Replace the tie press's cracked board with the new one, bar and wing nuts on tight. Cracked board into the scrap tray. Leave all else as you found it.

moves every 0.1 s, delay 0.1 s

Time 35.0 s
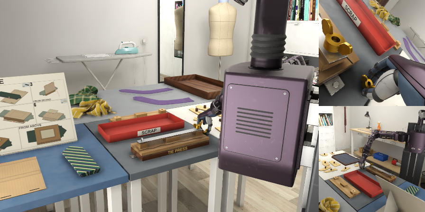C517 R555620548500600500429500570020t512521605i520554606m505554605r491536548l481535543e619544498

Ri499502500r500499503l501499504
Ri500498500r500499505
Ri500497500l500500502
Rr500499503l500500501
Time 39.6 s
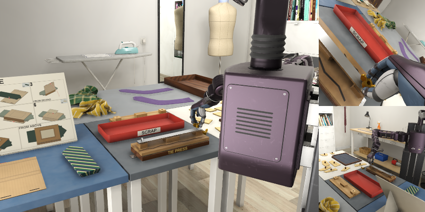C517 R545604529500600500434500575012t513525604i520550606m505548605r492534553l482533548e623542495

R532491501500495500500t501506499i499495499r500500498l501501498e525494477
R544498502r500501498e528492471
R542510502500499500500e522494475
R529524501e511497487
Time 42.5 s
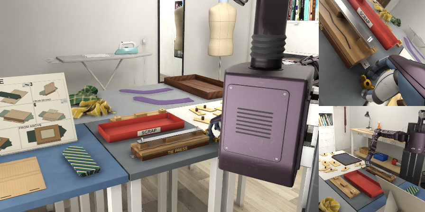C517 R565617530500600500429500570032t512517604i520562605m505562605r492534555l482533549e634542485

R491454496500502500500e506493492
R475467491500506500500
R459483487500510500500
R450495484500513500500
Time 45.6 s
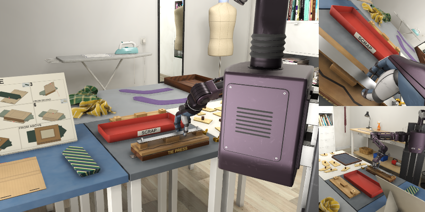C517 R528609520500600500453500588023t512521604i520556605m505557606r492534556l482533550e604547507

Rt502520494i499492497m500489496
Rt502520493i499490497r500500497
R499497499501500499500t502520493m499489495l501500498
R499491499502500497500r500500498
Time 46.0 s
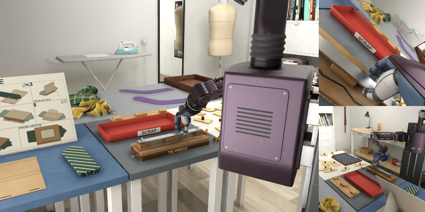C517 R528609520500600500453500588019t513523604i520555605m506555605r492534553l482533548e605547507

R498488500503500495500r500500498l501500498
R498488501503499496500r500500498l500500498
R498492501502498497500
R498498502500498499500r500500498l500500498
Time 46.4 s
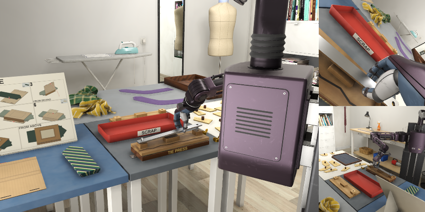C517 R528605520506600504452500588019t513523604i520555605m505555605r492534551l483533545e603547507

R498502502500498500500
hold
Rt501520494r500501498l500501499
hold
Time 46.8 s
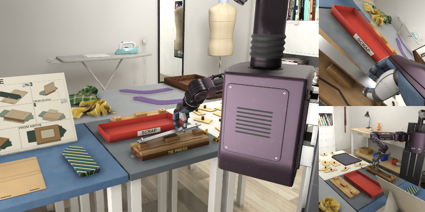C517 R527606521506600504450500586019t513523604i520555605m505555605r492534549l482533544e603547507

hold
R500500499t501510497i499495499m500494498
Rt500500499i501500500m500499500r500499501l500499500
Rt500498500i500502500m500502500
Rt500496500i500504500m500504500
Rt500493500i500508500m500509500r500500501l500500501
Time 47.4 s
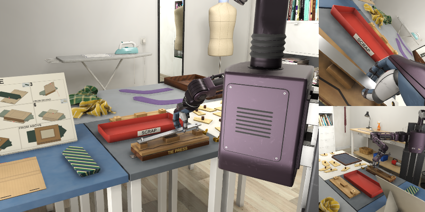C517 R527606521506600504450500586023t512521604i520556605m505556606r492534549l482533543e603547507

Ri500506500r500500502l500501503
Rt500496500m500504500r499501504l500500503
Rr500500503
Rr500499503l500500503
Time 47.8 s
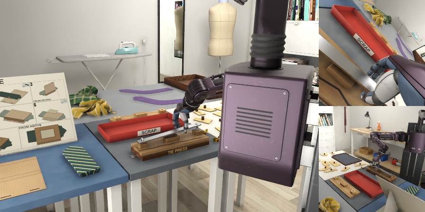C517 R527606521506600504450500586036t512515604i520563605m505564606r492534551l482533546e603547507

Rr500500502
R499499499r500500502l500500503
hold
R496499497r500500501
R490500493r500500501
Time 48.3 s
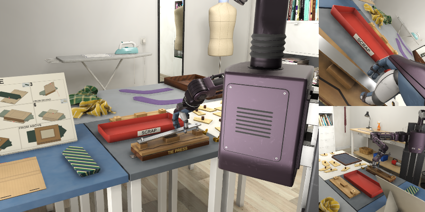C517 R527606521506600504450500586036t512514604i520563605m505564606r492533554l482533550e602547507

R484501489
R482502489
R482502489
R482502488
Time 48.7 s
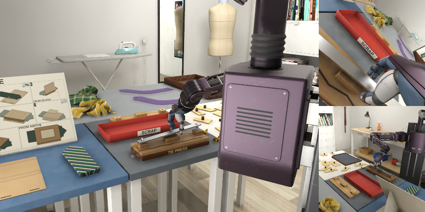C517 R522606518506600504450500586036t512514604i520563605m505564606r492533555l482533550e597548509

R486501490
hold
hold
hold
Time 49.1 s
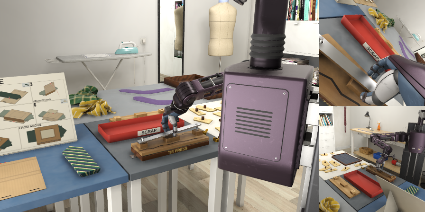C517 R516607515506600504450500586036t512514604i520563605m505564606r492533555l482533550e590550511

hold
Rt500505500i500496500m500494499
hold
Rt500505500i500496500m500495500
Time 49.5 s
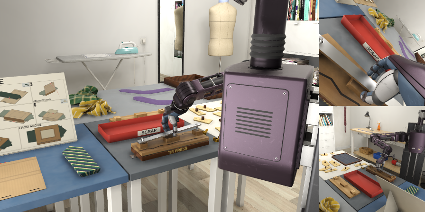C517 R516607515506600504450500586032t512517604i520561605m505561605r492533555l482533550e590550511

Rt500504500i500496500m500496500
Rt500504500i500496500m500496500
Rt500504500i500496500m500495500
Rt500504500i500496500m500501500
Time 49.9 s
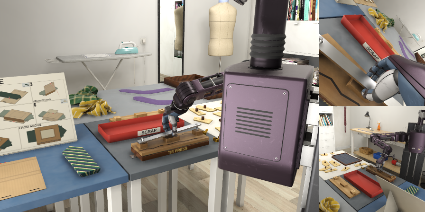C517 R516607515506600504450500586022t512521604i520556605m505556605r492533555l482533550e590550511

Ri500499500m500498499
Rt501512496i499495498m500494497r500501498l501500499
Rt502521493i498491497m499489496r500500497l501500498
Rt503522492i498489497m499488496
R500498499498500503500t502522492m499488495r500500498l501500498
R500496499496500506500i499489496r500500498l500500498
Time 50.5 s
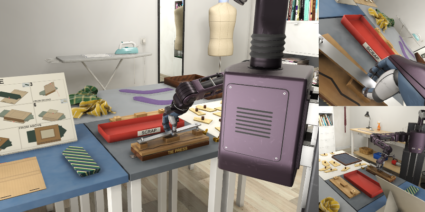C517 R516607515506600504450500586019t512524604i519555605m505555605r492533553l483533548e590550511

R500494500495500508500i499489496m500488495r500500498
R500492500496500508500r500500498l500500498
R500490499
R500490498r500500498l500501498
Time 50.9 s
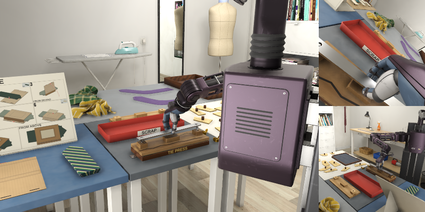C517 R516605515496600497450500586019t512523604i520555605m505555605r492533550l482533546e595549510

R500489499500500499500
R500487499501500498500
R500487499502500497500r499501499l500501499
R499489498503500496500
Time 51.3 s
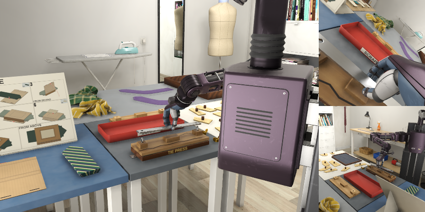C517 R516601515497600498450500586019t512523604i520555605m505555605r492533549l482534544e596547509

R499493499
R499496499
R500498499r500501499l500501499
hold
